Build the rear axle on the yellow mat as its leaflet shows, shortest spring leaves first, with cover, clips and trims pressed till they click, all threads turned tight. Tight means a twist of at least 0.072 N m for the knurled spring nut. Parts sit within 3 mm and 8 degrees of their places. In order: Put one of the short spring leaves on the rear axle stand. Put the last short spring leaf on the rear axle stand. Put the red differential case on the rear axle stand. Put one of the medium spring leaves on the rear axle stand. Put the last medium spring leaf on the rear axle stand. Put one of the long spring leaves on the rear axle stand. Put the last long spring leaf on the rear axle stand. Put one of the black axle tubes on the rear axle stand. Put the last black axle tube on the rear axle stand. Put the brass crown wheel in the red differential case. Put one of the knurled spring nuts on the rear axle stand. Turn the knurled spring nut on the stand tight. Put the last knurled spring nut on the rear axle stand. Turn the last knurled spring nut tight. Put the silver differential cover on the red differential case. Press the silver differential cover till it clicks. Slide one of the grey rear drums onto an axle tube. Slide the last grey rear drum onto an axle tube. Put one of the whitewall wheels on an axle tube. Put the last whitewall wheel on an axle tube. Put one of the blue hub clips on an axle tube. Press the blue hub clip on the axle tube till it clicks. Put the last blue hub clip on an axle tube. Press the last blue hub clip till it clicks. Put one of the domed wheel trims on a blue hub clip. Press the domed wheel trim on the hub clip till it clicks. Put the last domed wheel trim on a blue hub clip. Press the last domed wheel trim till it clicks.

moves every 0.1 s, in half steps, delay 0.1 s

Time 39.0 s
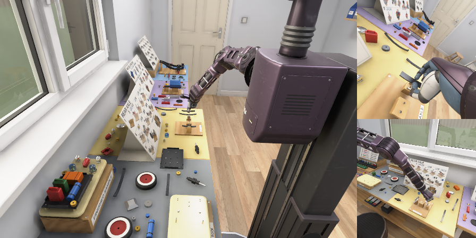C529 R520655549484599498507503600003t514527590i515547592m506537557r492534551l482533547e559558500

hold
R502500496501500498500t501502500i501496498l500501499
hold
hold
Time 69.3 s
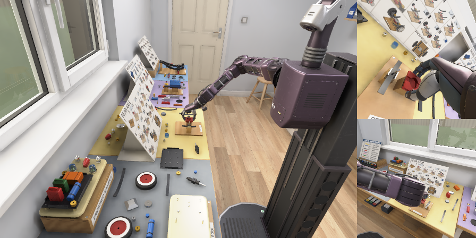C529 R520660536499599512402497518042t513510605i521563605m505566606r491536546l482535542e593579552

R500496500
R501500503
R501504503
R500508500
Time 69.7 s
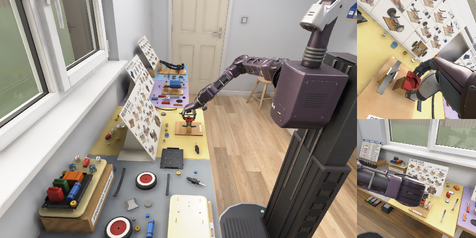C529 R520660536499599512402497518042t513510605i521563605m505566606r491536546l482535542e594579552

R499508497
R501498498
hold
hold
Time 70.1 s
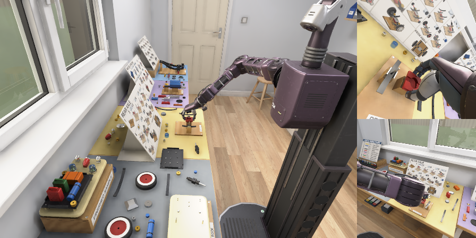C529 R520660536499599512402497518042t512510605i521563605m505566606r491536546l482535542e594579552

hold
hold
hold
hold
R501496498
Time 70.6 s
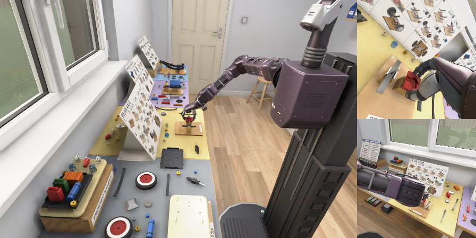C529 R520660536499599512402497518042t512510605i521563605m505566606r491536546l482535542e594579552

R501494498
R502496495
R503500493497498501500
R502504495
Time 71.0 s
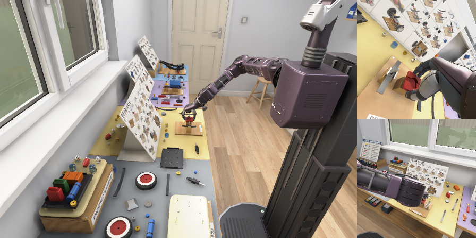C529 R520660535499599511402497517042t512510605i521563605m505566606r491536546l482535542e594579552

R501508498500500500500t501515498i498494499m501492498
R499508497
R502508496
R502504496t502517498i499493499m500491498
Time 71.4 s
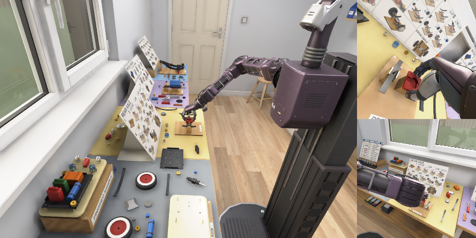C529 R520662535499599511402497517042t512510605i519564605m506566606r491536546l482535542e593579551

Rt502518497
R501498498t502519497i499491498m499490497
hold
hold
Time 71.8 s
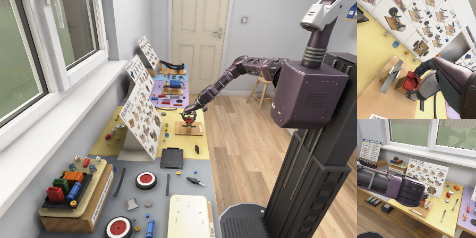C529 R520662535499599511402497517042t513511605i519564605m505566605r491536546l482535542e593579551

hold
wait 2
Rt501511499i500495500m500494499
Rt500502500i500499500m500499500
Rt500498500i500502500m500502500
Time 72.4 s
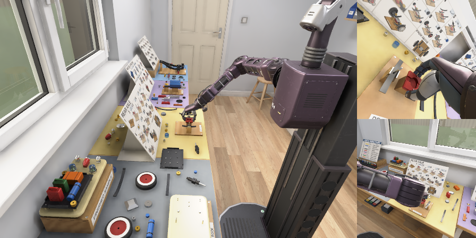C529 R520662535499599511402497517043t513510605i519564605m505566606r491536546l482535542e593579551

Rt500496500i500504500m500504500
Rt500494500i500508500m500507500r500499501l500499501
R501500498r500499503l501498502
Rt500498500m500503500r500499506l500499503
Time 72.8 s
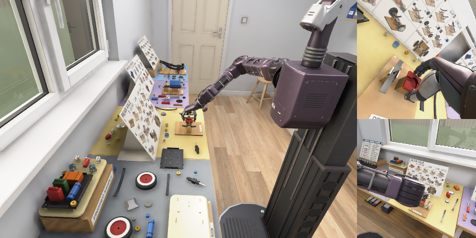C529 R520662535499599511402497517055t513505605i519572605m505573606r491535548l482534543e593579551

Rt500501500r500499505l501499505
R501492498
R501474498i501500500r500500502l500500503
R500458500r500500502
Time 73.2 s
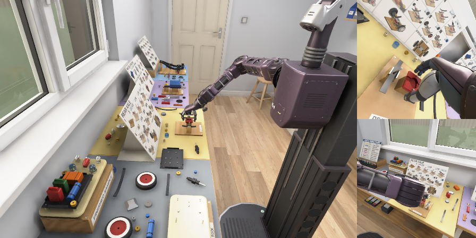C529 R520660535499599511402497517055t513505605i519573605m505573606r491534553l482533548e594578552

R501446507l500500501
R503446512r500500502
R504456515
R502470514l500500501
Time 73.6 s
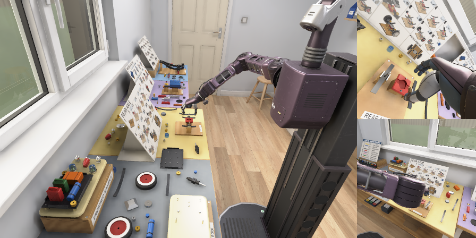C529 R521649538499599511402497517055t513505605i520573605m505573606r491534555l482533549e599574554

R501486507
hold
Rl501499500
hold
Ri500501500
Rt500497500i499504500m500493498
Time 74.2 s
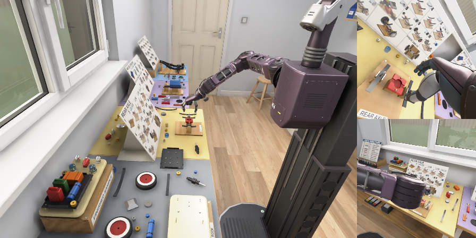C529 R521648539499599511402497517055t513505605i520573605m505573606r491534555l482533550e600573554

Rt500492500i496510500m499477487
Rt500487499i495513499m499468472
Rt500487498i494512498m500473463
Rm501486474
